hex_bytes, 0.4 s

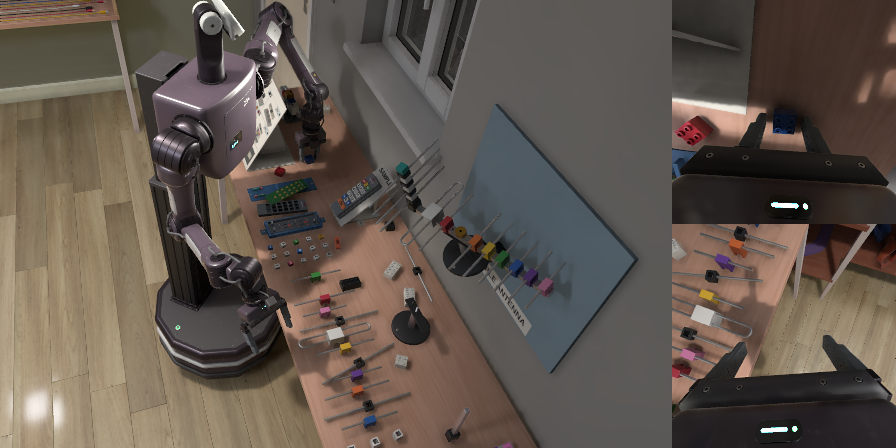R -56 1339 823, 34 88 -34, -71 0 -71, 110. L 22 1426 1685, 0 100 0, 90 0 43, 50. Base. Camera 1448, 6 73 68, 100 -9 0

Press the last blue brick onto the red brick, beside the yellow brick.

8008008008008008000007FE8047FD800800800D0C800800800
